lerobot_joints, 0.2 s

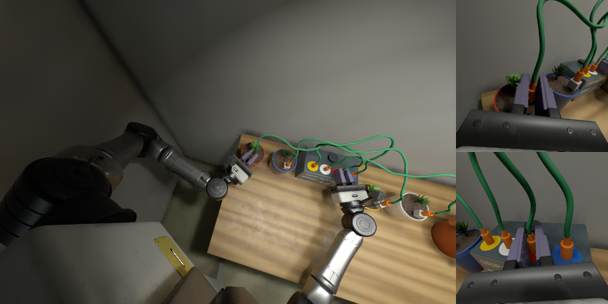R joints 15 10 -7 83 96 -44 98, 606 -141 122, 65 76 1, 76 -65 0, 13. L joints 22 39 -78 123 -61 -77 -89, 416 128 143, 100 -2 0, -2 -100 0, 13. Torso joints 387. Head 45 69. Camera 201 40 731, 26 26 -93, 71 -71 0
{"right_j1.pos": 14.6, "right_j2.pos": 10.4, "right_j3.pos": -7.2, "right_j4.pos": 82.5, "right_j5.pos": 96.1, "right_j6.pos": -43.8, "right_j7.pos": 98.4, "right_grip.pos": 14, "left_j1.pos": 21.5, "left_j2.pos": 38.9, "left_j3.pos": -77.9, "left_j4.pos": 122.6, "left_j5.pos": -61.4, "left_j6.pos": -77.4, "left_j7.pos": -88.6, "left_grip.pos": 14, "t1.pos": 387.2, "pan.pos": 45.0, "tilt.pos": 68.8}

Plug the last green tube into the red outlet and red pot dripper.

{"right_j1.pos": 14.3, "right_j2.pos": 10.8, "right_j3.pos": -7.9, "right_j4.pos": 82.9, "right_j5.pos": 94.2, "right_j6.pos": -42.9, "right_j7.pos": 100.4, "right_grip.pos": 30, "left_j1.pos": 21.5, "left_j2.pos": 39.0, "left_j3.pos": -77.9, "left_j4.pos": 122.7, "left_j5.pos": -60.1, "left_j6.pos": -77.4, "left_j7.pos": -89.2, "left_grip.pos": 30, "t1.pos": 384.0, "pan.pos": 45.0, "tilt.pos": 68.8}
